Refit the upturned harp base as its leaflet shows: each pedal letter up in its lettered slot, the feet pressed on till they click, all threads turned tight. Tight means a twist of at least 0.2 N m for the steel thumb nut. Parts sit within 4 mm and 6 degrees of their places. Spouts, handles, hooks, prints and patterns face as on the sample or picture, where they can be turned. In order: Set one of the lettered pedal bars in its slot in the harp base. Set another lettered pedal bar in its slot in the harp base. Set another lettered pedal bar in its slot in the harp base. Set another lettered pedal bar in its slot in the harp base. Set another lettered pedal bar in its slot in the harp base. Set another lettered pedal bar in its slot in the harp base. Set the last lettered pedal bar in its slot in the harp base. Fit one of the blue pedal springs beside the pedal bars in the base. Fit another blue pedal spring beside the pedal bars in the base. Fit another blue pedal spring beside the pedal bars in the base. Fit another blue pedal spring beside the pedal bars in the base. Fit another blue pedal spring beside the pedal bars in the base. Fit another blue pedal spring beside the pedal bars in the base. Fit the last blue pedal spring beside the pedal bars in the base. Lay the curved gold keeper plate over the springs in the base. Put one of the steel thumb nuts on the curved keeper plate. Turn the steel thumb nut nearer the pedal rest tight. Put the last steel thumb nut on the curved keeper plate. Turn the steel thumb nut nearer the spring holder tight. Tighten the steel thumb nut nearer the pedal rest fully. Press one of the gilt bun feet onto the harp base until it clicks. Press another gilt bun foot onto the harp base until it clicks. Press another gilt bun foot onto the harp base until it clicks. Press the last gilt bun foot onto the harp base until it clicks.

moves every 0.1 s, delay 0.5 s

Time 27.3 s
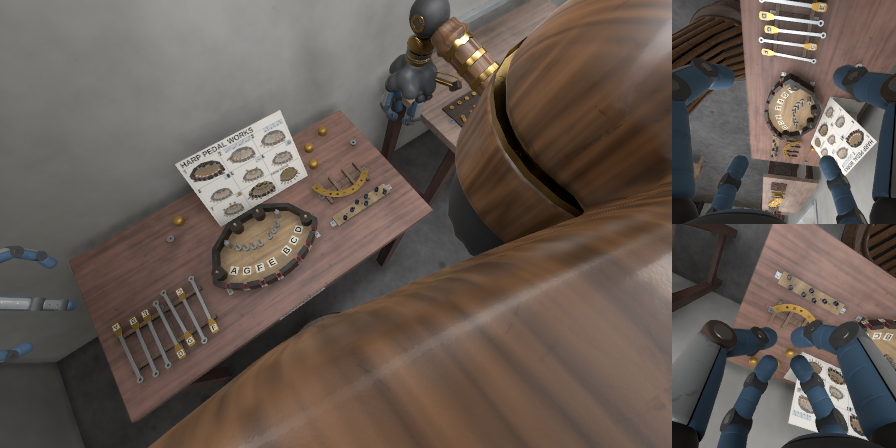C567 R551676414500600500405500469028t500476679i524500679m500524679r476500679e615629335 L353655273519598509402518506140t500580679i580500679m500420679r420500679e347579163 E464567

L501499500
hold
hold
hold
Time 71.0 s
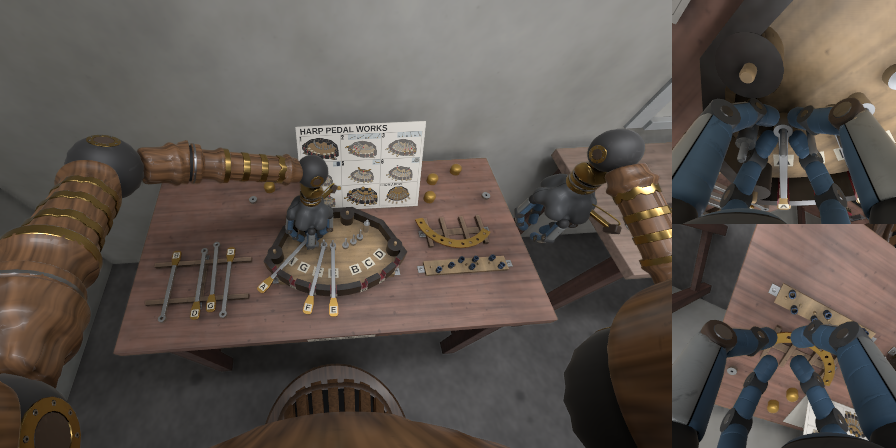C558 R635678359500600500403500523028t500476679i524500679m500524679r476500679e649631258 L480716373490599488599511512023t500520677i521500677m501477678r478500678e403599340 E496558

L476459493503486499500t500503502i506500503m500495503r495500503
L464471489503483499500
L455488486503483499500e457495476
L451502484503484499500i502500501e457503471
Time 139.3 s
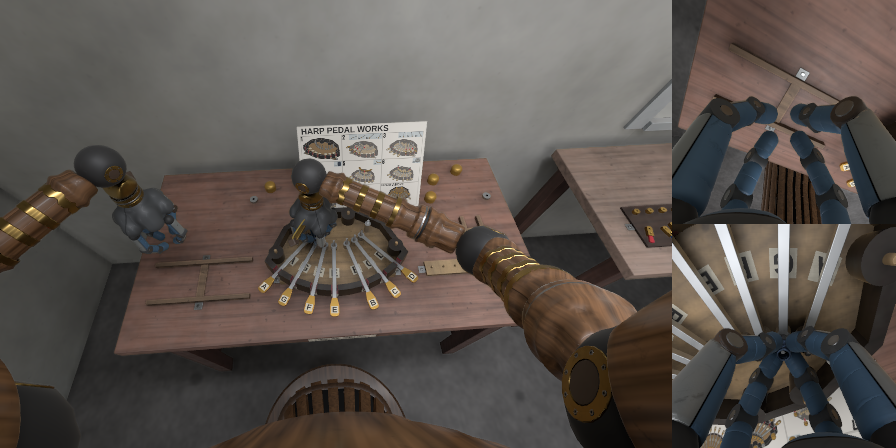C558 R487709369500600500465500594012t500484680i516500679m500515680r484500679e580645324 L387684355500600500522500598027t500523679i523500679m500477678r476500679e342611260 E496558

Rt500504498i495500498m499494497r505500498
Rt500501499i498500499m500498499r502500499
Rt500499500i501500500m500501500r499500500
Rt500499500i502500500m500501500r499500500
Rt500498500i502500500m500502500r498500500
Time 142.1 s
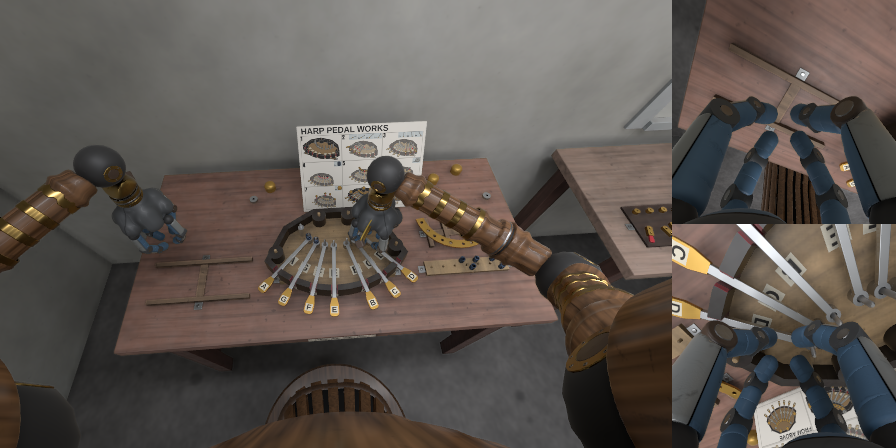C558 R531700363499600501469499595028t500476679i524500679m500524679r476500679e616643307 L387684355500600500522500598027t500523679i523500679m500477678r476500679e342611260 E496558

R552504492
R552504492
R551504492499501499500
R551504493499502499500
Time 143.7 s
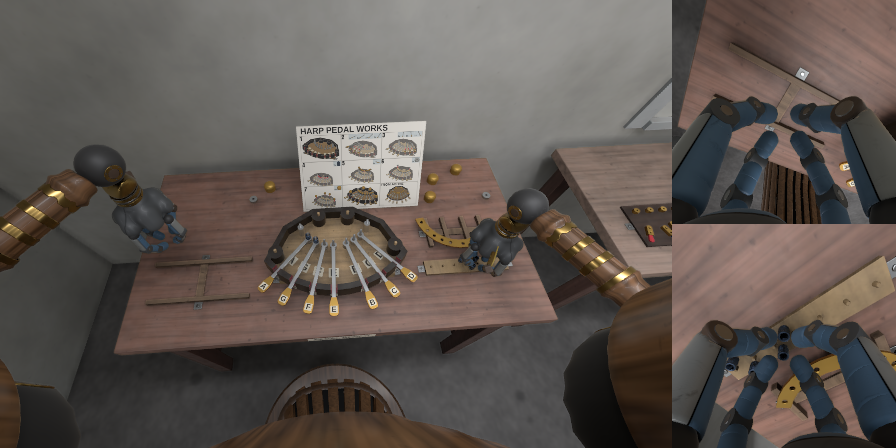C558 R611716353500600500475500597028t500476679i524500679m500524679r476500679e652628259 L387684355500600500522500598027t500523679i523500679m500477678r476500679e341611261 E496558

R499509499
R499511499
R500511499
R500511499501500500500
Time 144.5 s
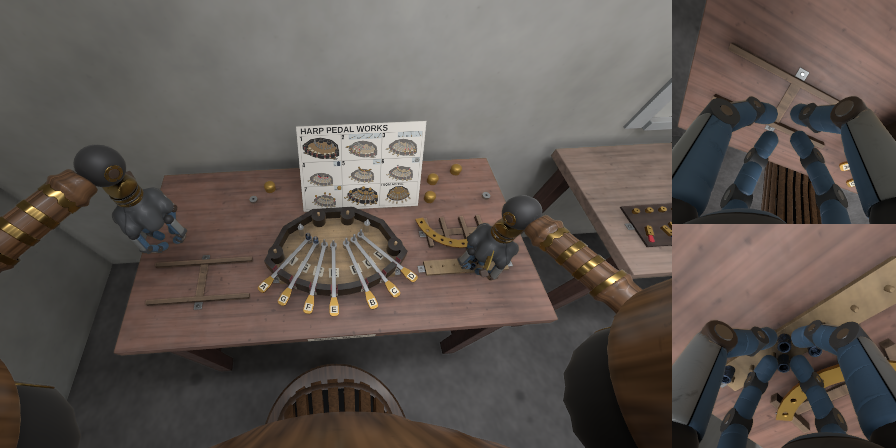C558 R611722353500600500475500597028t500476679i524500679m500524679r476500679e650630259 L387684355500600500522500598027t500523679i523500679m500477678r476500679e342611261 E496558

Rt500503500i497500500m500497500r501501501
Rt500505500i495500500m500495500r503501501
Rt500505500i495500500m500494500r504501501
Rt500505500i494500500m500494500r505502500
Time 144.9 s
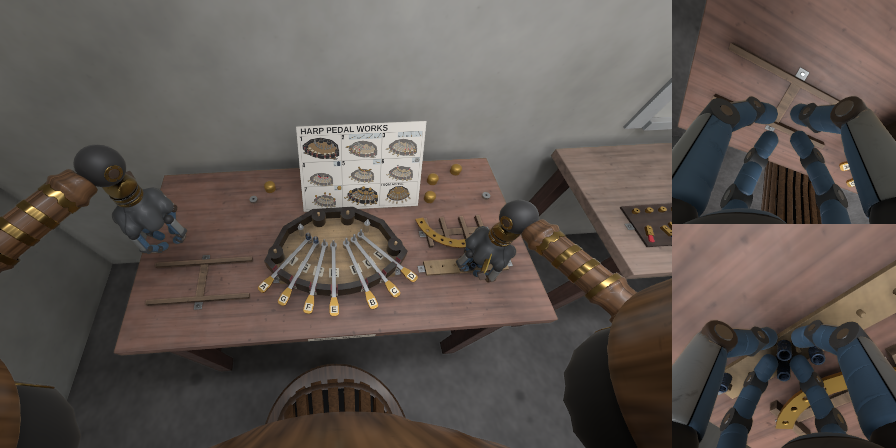C558 R611725353500600500475500597028t500476679i524500679m500524679r477499678e649632258 L387684355500600500522500598027t500523679i523500679m500477678r476500679e342611261 E496558

Rt500505500i494500500m500494500r506502500
Rt500505500i494500500m500494500r507502500
Rt500501499i494500499m500498499r506501499
Rt500503498i496500497m501495497r504500497
Rt500505497i493500495m501491495r507500495
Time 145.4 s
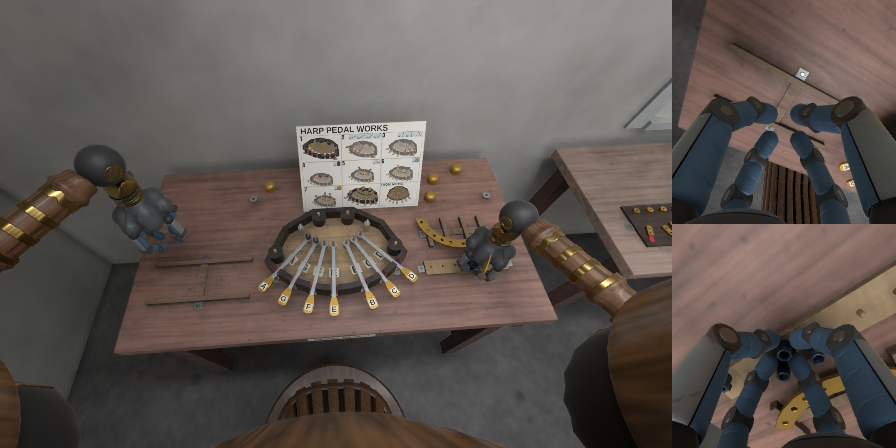C558 R611725353500600500475500597020t500480679i521500679m500520679r479498679e649632258 L387684355500600500522500598027t500523679i523500679m500477678r476500679e342611261 E496558

Rm501492496
hold
Ri494499497
hold
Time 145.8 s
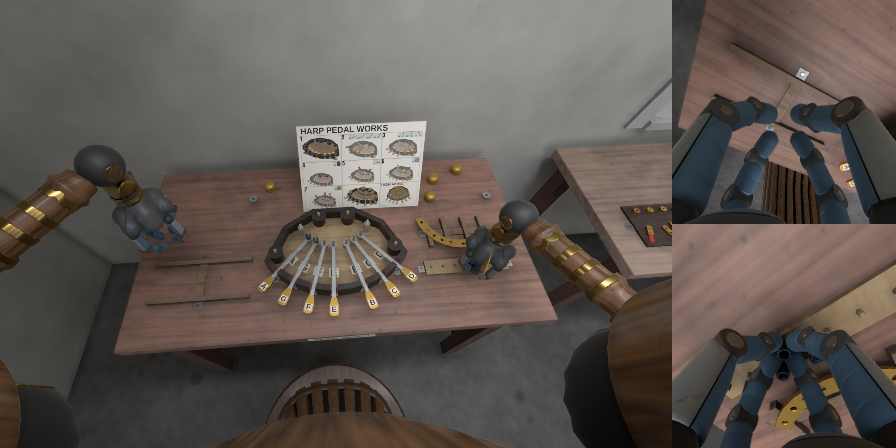C558 R611725353500600501475499597014t500484680i516500680m499517681r483500681e649632258 L387684355500600500522500598027t500523679i523500679m500477678r476500679e342611261 E496558

R500498499
R500491499
R498483499
R488474500500499500500
R475468502500497500500
R463470504500496500500
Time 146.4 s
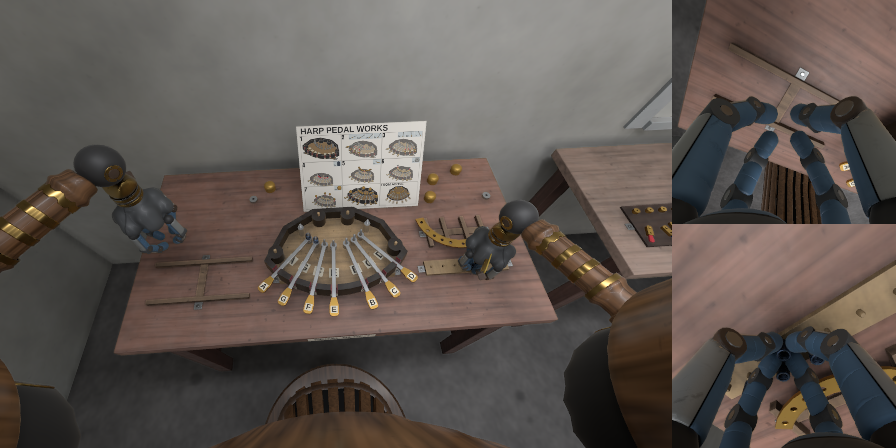C558 R611725353500600501475499597012t500484679i516500679m500516679r484499679e649632258 L387684355500600500522500598027t500523679i523500679m500477678r476500679e342611261 E496558

R455477505499496500500
R450483506499496500500e490506533
R449487506500496500500e487507534
R448489505500496500500e483509534
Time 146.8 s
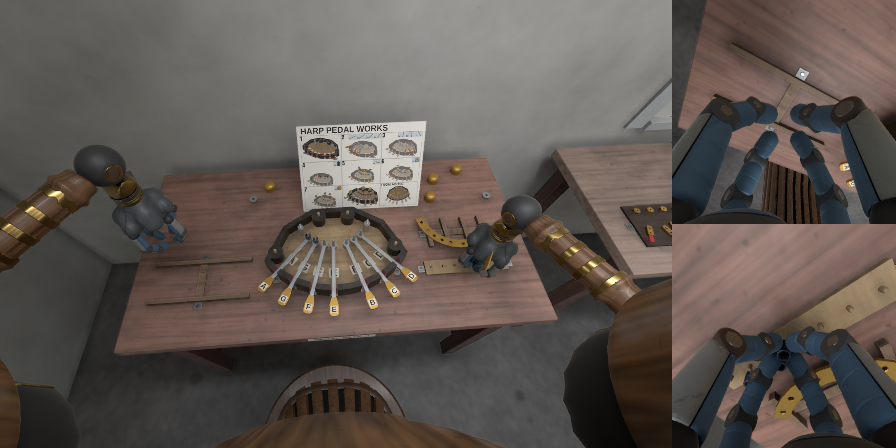C558 R608718353500600501475499597012t500484679i516500679m500516679r484499679e650630259 L387684355500600500522500598027t500523679i523500679m500477678r476500679e341611261 E496558

R448490505500496501500e480510534
R449490505500496501500
R448491505500496500500
R448490506500496500500
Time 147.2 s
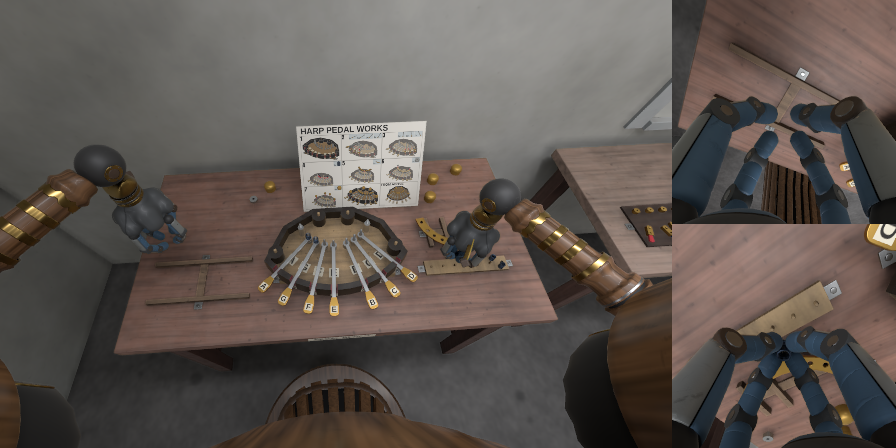C558 R590707356500600500469500595012t500484679i516500679m500516679r484499679e648631269 L387684355500600500522500598027t500523679i523500679m500477678r476500679e342611261 E496558

R449490506500496501500
R449490505501496501500
R449491505501496500500e469504537
R449491505500496500500e467501538
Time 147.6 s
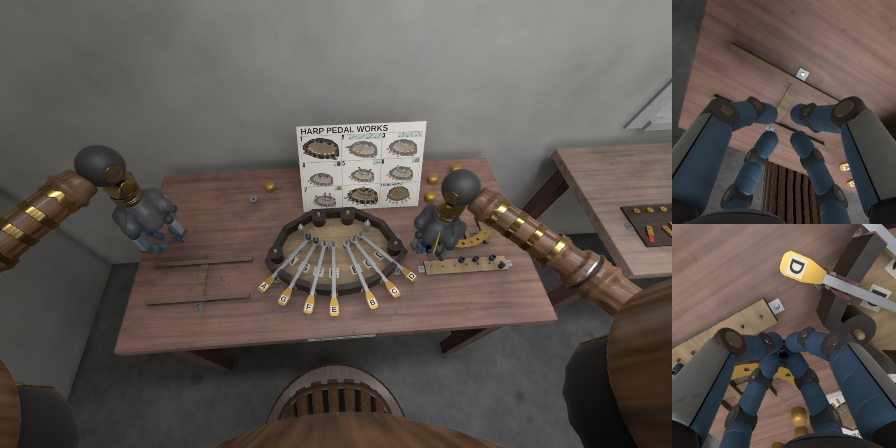C558 R567703358500600500463500593012t500484679i516500679m500516679r484499679e640635283 L387684355500600500522500598027t500523679i523500679m500477678r476500679e342611261 E496558

R450490506500496501500e465500535
R449491506501496501500e463500533
R449492505501496501500e461499532
R449494504500497501500e460497530
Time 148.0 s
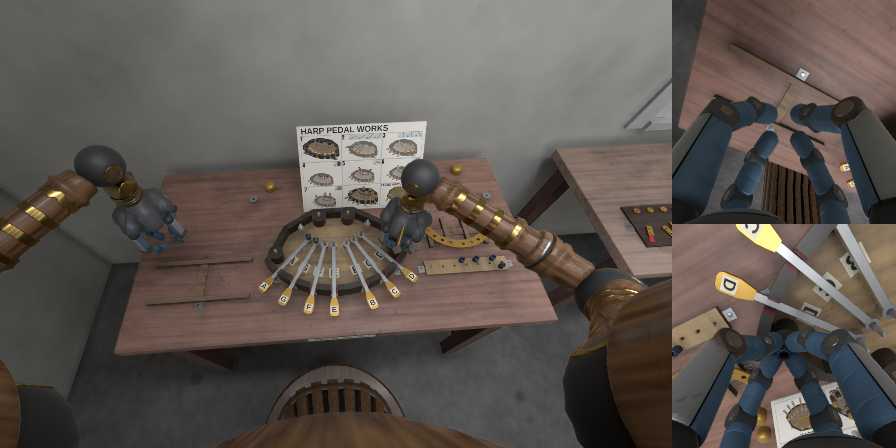C558 R544699361500600500458500591012t500484679i516500679m500516679r484499679e628639299 L387684355500600500522500598027t500523679i523500679m500477678r476500679e342611261 E496558

R450497505500497501500
R454506505501496501500
R461514504501495501500
R478518502
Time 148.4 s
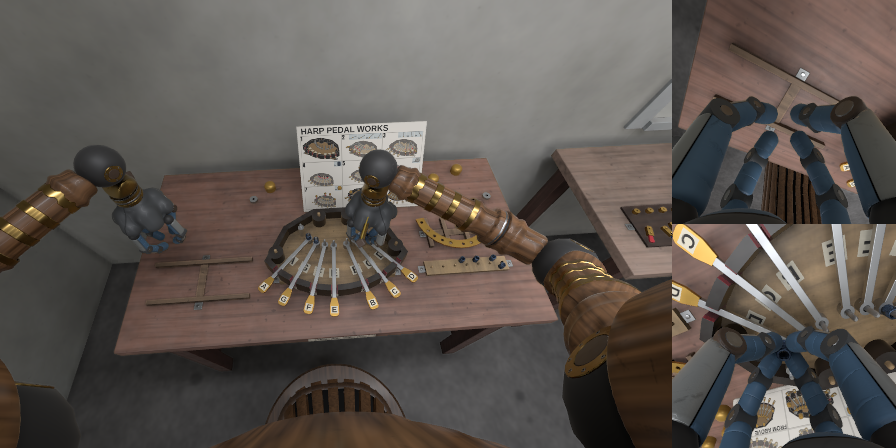C558 R522695364500600500453501588012t500484679i516500679m500516679r484499679e612639315 L387684355500600500522500598027t500523679i523500679m500477678r476500679e342611261 E496558

R493518501
R501511500
hold
hold
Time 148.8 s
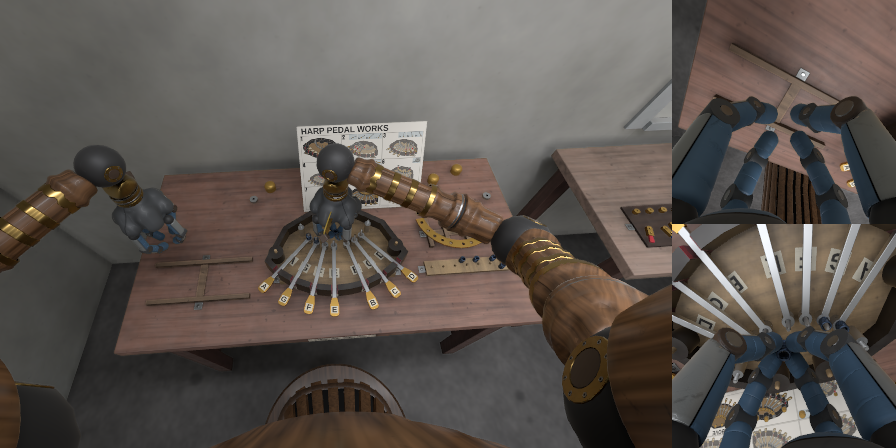C558 R500695366500600499448501585012t500484679i516500679m500516679r484499679e595638326 L387684355500600500522500598027t500523679i523500679m500477678r476500679e342611260 E496558

hold
R502502499
R502504499
R502505499
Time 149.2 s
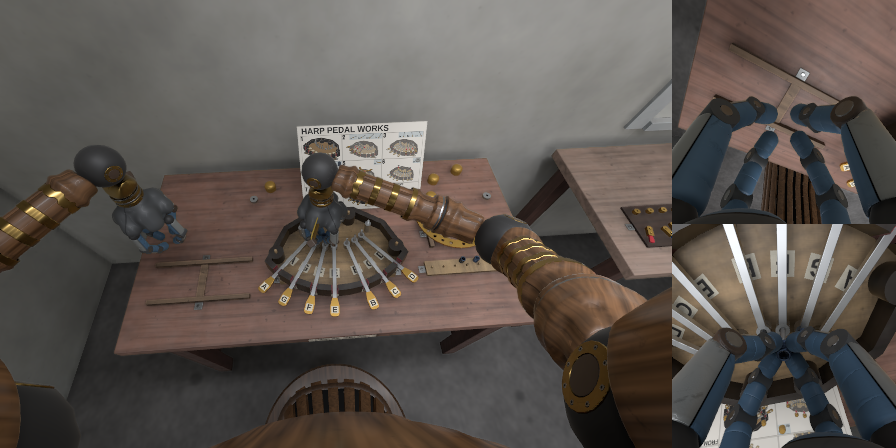C558 R493702367500600499446501584012t500484679i516500679m500516679r484499679e589640327 L387684355500600500522500598027t500523679i523500679m500477678r476500679e342611260 E496558

R502505499e500498502
R502506499
R501507499
R501510498
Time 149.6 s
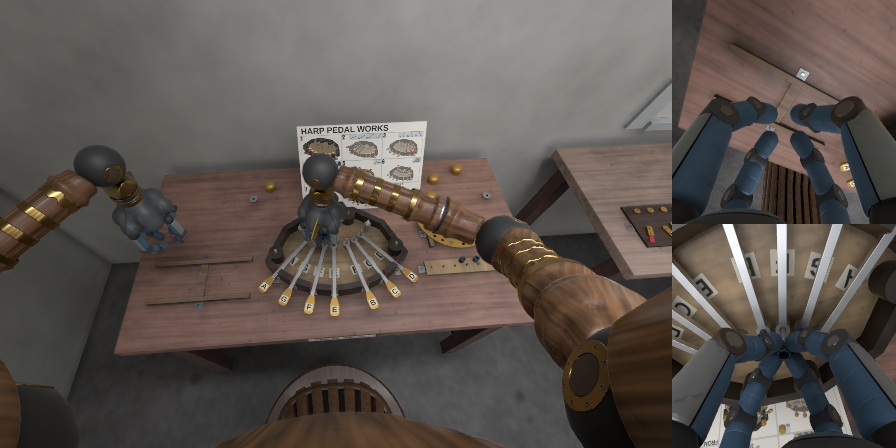C558 R493702367500600499446500584012t500484679i516500679m500516679r484499679e590640327 L387684355500600500522500598027t500523679i523500679m500477678r476500679e342611260 E496558

R501512499
R501512499
R501511499
R501506499
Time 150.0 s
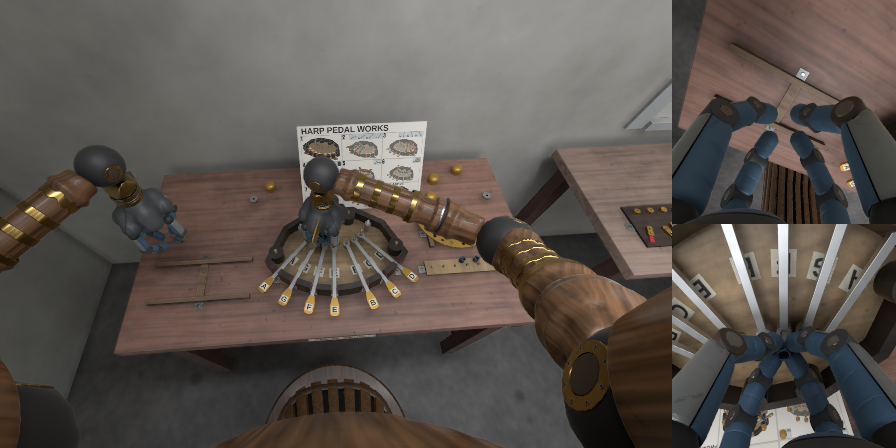C558 R494705367500600499446500584012t500484679i516500679m500516679r484499679e590640327 L387684355500600500522500598027t500523679i523500679m500477678r476500679e342611260 E496558

hold
hold
Rt500503499i497500499m500496498r503500499
R501500499t500501500i499500500m500499500r501500500
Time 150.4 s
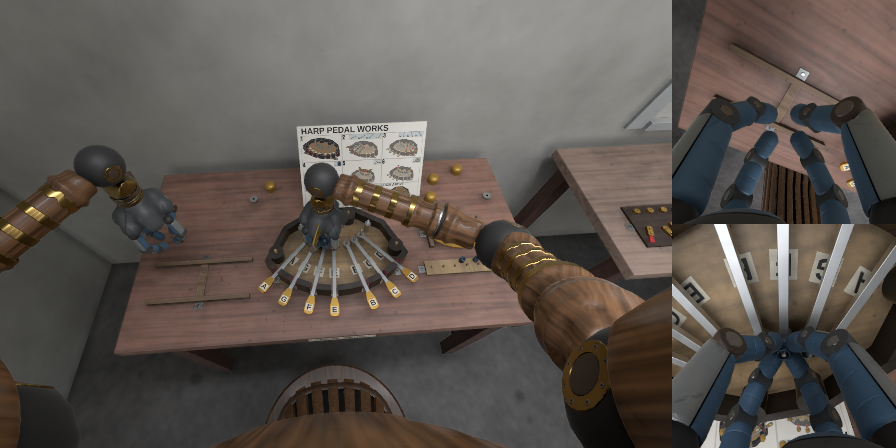C558 R493710367500600499446500584012t500484679i516500679m500516679r484499679e589642325 L387684355500600500522500598027t500523679i523500679m500477678r476500679e342611260 E496558

Rt500499500i501500500m500501500r499500500
Rt500498500i502500500m500502500r498500500
Rt500497499i502500499m500502499r498500499
Rt500497500i503500500m500503500r497500500
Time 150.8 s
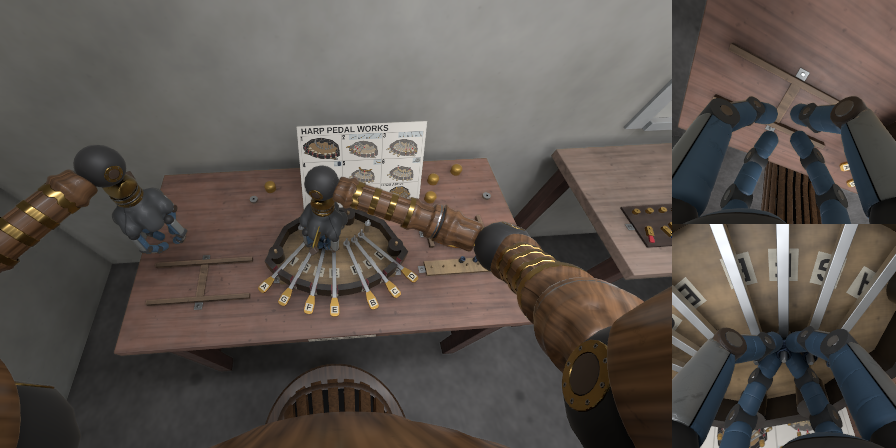C558 R493712367500600499446500584012t500484679i516500679m500516679r484499679e589642324 L387684355500600500522500598027t500523679i523500679m500477678r476500679e342611260 E496558

Rt500496500i504500500m500505500r496500500
Rr497501500
hold
Rm500501500
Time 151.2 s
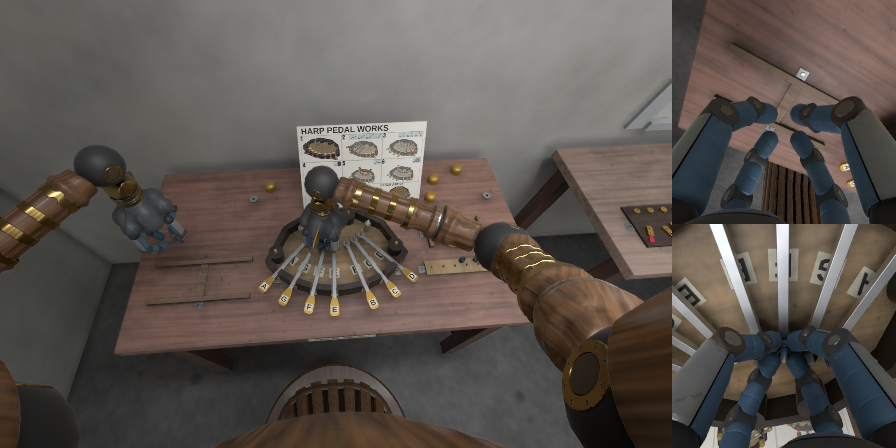C558 R493712367500600499446500584016t500482680i518500679m500518680r482499679e589642324 L387684355500600500522500598027t500523679i523500679m500477678r476500679e342611261 E496558

R501495499t500498500i503500500m500502500r497500500
R501488499
R508481499500499500500
R520476498500498500500e517491502
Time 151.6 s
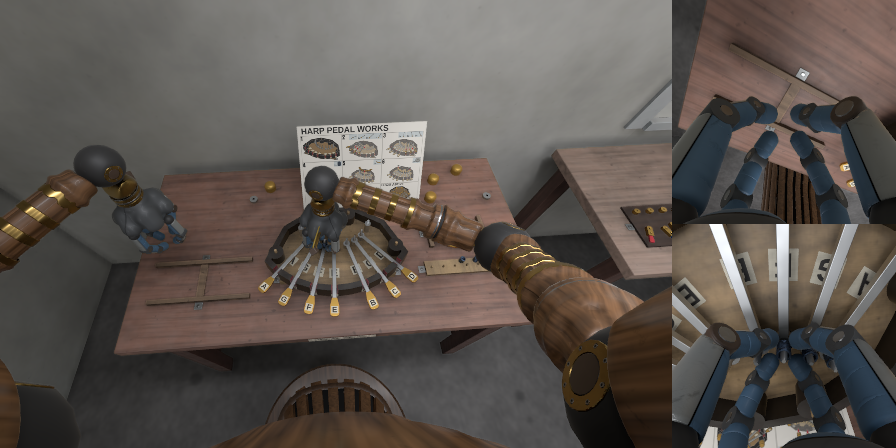C558 R493712367500600499446500584024t500478679i521500679m500522679r479500679e589642324 L387684355500600500522500598027t500523679i523500679m500477678r476500679e342611261 E496558

R534477497501497500500e528491497
R544484496500496500500e536494489
R550492496499497500500e538496484
R552496496499497499500e538495481
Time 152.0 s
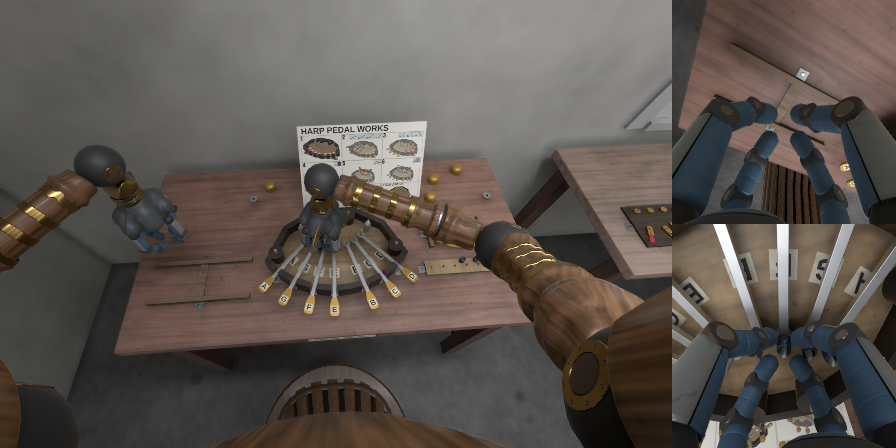C558 R494709367500600499445500584028t500476679i524500679m500524679r476500679e589642325 L387684355500600500522500598027t500523679i523500679m500477678r476500679e342611260 E496558

R552498496500497499500e538493480
R552500496500497499500e537492478
R552501496499497500500e536491477
R551500496499497500500
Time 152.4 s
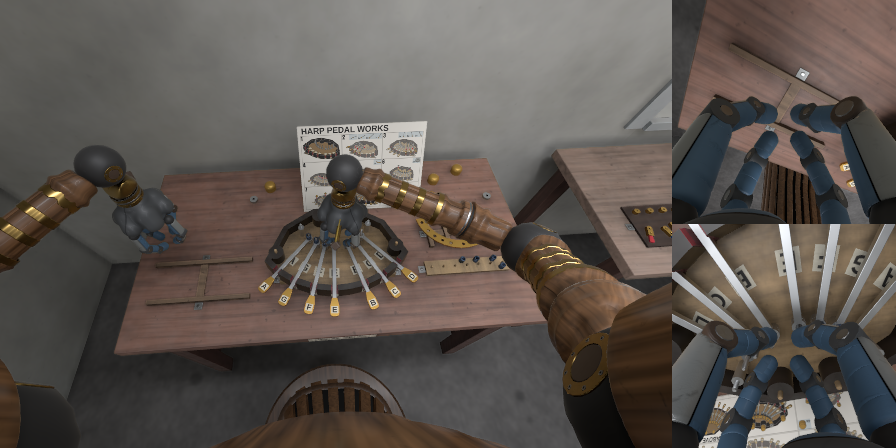C558 R509701366499600500441499581028t500476679i524500679m500524679r476500679e601639322 L387684355500600500522500598027t500523679i523500679m500477678r476500679e342611260 E496558

R552500496500496499500
R552500496500496499500
R551501496499497500500
R551501495499497500500
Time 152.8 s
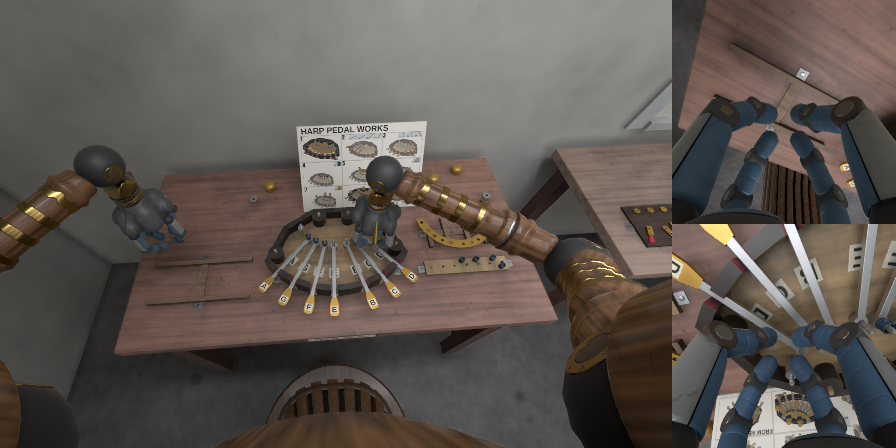C558 R531700364500600501438499578028t500476679i524500679m500524679r476500679e619637312 L387684355500600500522500598027t500523679i523500679m500477678r476500679e342611260 E496558

R551500496500497499500e528483476
R551500496500497499500e526481477
R550501496500497500500
R551503496500497500500
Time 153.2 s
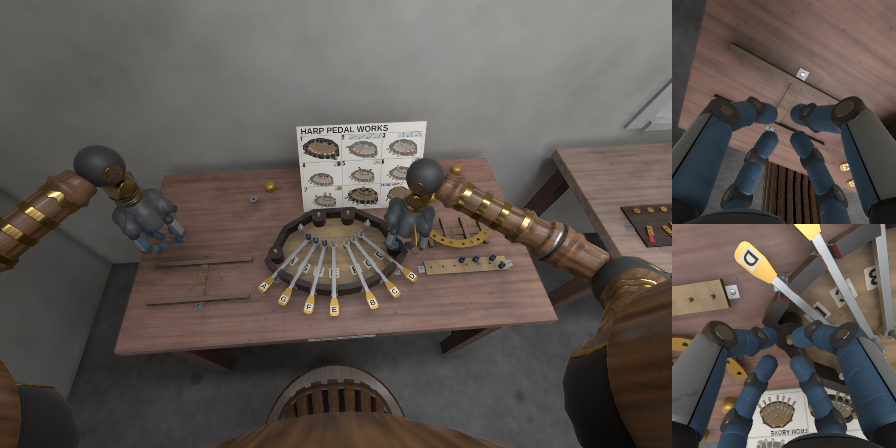C558 R553700363500600501434499575028t500476679i524500679m500524679r476500679e634632300 L387684355500600500522500598027t500523679i523500679m500477678r476500679e342611261 E496558

R550507495500496500500
R548512496500496499500
R543520497500496499500
R533528497500497500500
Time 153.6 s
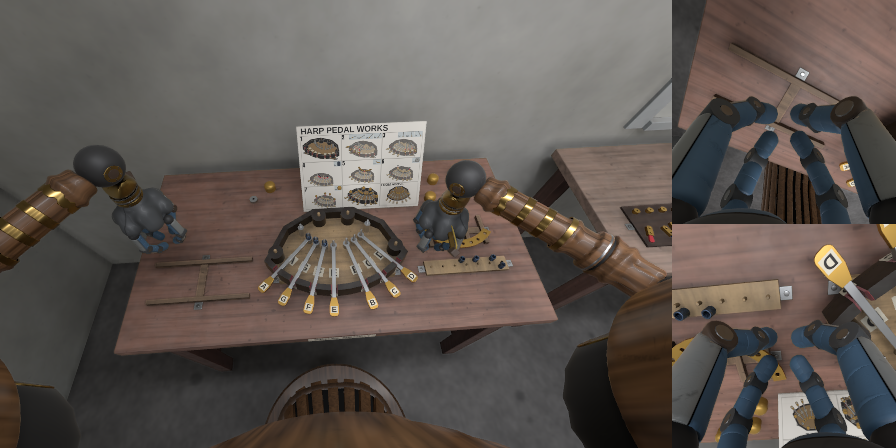C558 R575701362500600501430500571028t500476679i524500679m500524679r476500679e647625288 L387684355500600500522500598027t500523679i523500679m500477678r476500679e342611261 E496558

R521529498500498500500
R509523499
R502514499
hold
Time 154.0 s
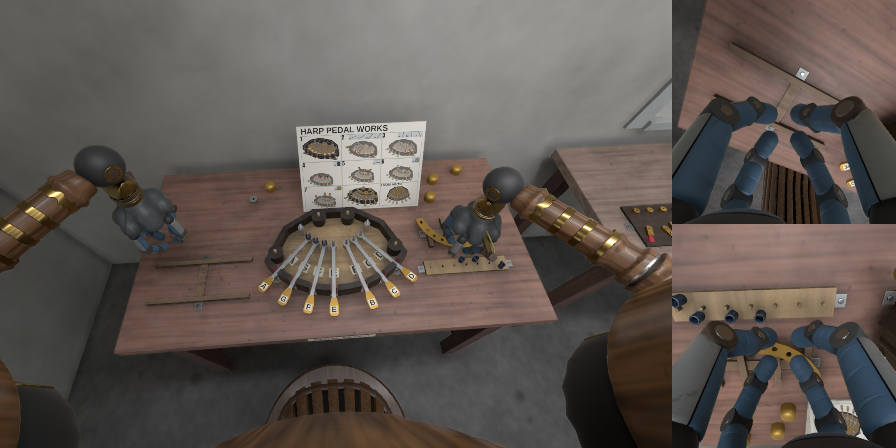C558 R597705360500600500426500567028t500476679i524500679m500524679r476500679e654620276 L387684355500600500522500598027t500523679i523500679m500477678r476500679e342611261 E496558

hold
hold
R500500499
R499502498
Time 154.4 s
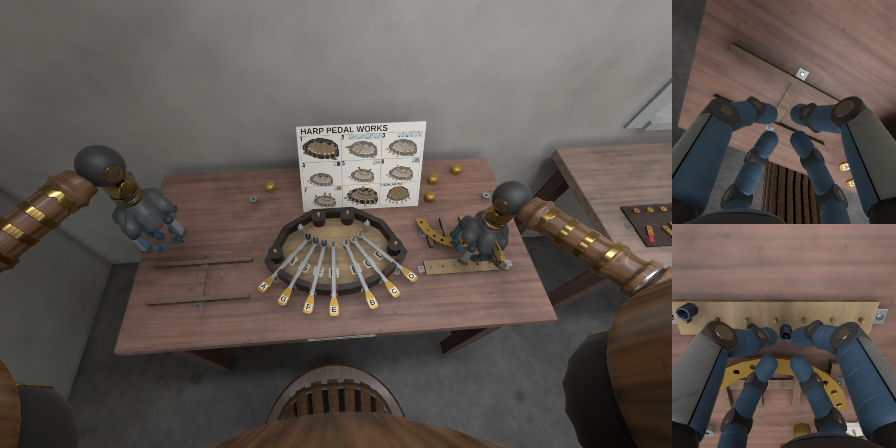C558 R604717360499600500424500565028t500476679i524500679m500524679r476500679e654621271 L387684355500600500522500598027t500523679i523500679m500477678r476500679e342611261 E496558

R498506497
R499509497
R499512497
R500512498
R500511499
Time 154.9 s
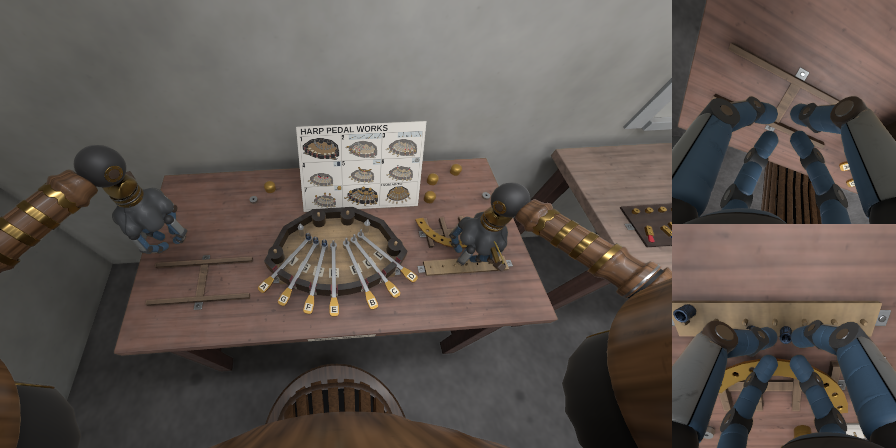C558 R604718360500600500424500565028t500476679i524500679m500524679r476500679e654622271 L387684355500600500522500598027t500523679i523500679m500477678r476500679e342611261 E496558

R500508500e499500506
Re500499505
Rt500505500i496500500m500494499r505500500
hold
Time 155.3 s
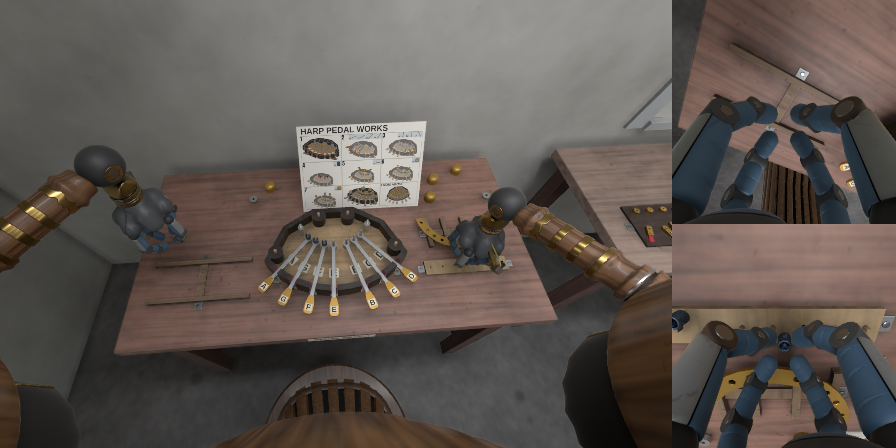C558 R604722359500600500424500565028t500476679i524500679m500524679r476500679e653624271 L387684355500600500522500598027t500523679i523500679m500477678r476500679e342611261 E496558

Ri495500500m500494499r506500499
R498504500t500499500i495500500m500495500r506500500
Rt500499500i495500500m500495500r505500500
R498504500i495500500m500495500r505500500
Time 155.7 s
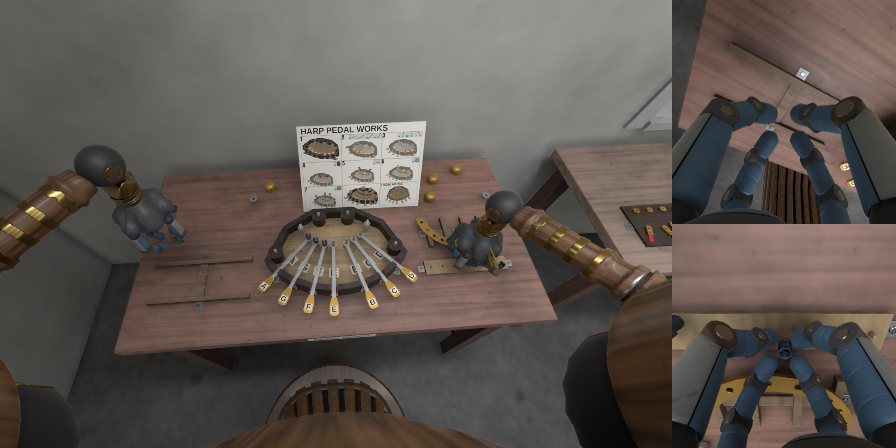C558 R604724359500600500424500565027t500477678i523500678m500524679r476500679e653624272 L387684355500600500522500598027t500523679i523500679m500477678r476500679e342611261 E496558

Ri499500500m500495500r501500500
Rt500502500i496500498m500497498r505500498
Rt500504498i494500496m501495496r507501496
hold
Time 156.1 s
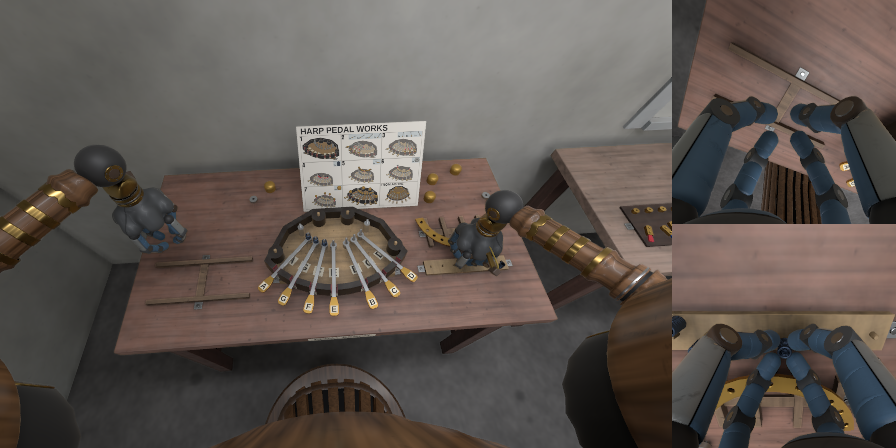C558 R604724359501600500424501565018t500480679i519500679m500518679r482500679e653624273 L387684356500600500522500598027t500523679i523500679m500477678r476500679e342611262 E496558

hold
Ri494501497m500497499
hold
hold
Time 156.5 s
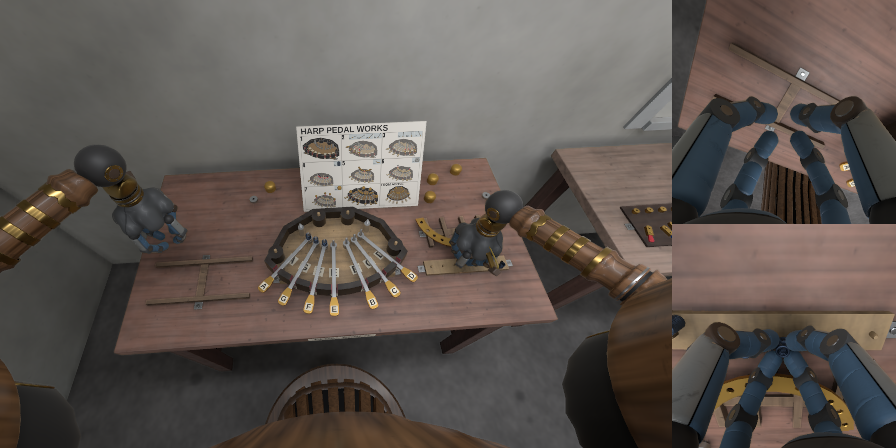C558 R604724359501600500424501565016t500479679i517500679m499514680r484499680e653624272 L387684356500600500522500598027t500523679i523500679m500477678r476500679e342611262 E496558

R497495500
R496485500
R491472500m500495497
R483463500t500501500
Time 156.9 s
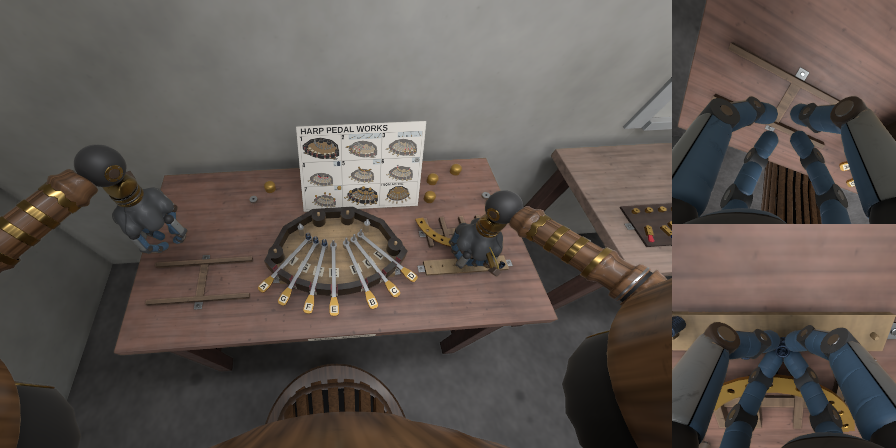C558 R604724359501600500424501565014t500480678i516499679m500514678r485499679e653624272 L387684356500600500522500598027t500523679i523500679m500477678r476500679e342611262 E496558

R470464501
R459470502500501500500
R452479503
R450486503t500502499m500496498
